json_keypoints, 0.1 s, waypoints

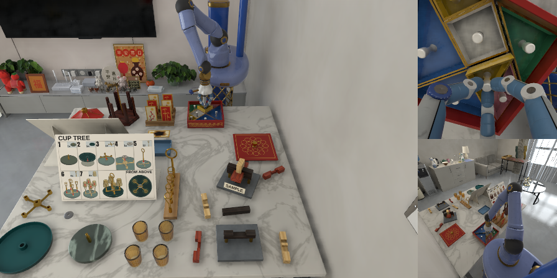R 344 -83 72, 0 1 -100, -100 9 0, 8, tips 0 -14 146, 11 7 145, -8 5 146. Base. Camera 1806 -69 1027, -77 0 -64, 0 100 0
{"arm": {"points": [344.4, -85.0, 192.4, 358.5, -84.6, 72.4, 330.3, -82.1, 72.5], "thumb": [0.0, -14.3, 145.8], "index": [11.4, 6.5, 145.1], "middle": [-7.6, 4.9, 146.0]}, "base": [0.0, 0.0, 0.000]}

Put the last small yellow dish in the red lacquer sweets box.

{"arm": {"points": [344.3, -85.5, 181.0, 354.4, -84.9, 61.0, 334.4, -83.1, 61.0], "thumb": [-1.0, -6.4, 142.5], "index": [0.4, -1.5, 138.2], "middle": [1.2, 1.8, 141.9]}, "base": [0.0, 0.3, 0.000]}
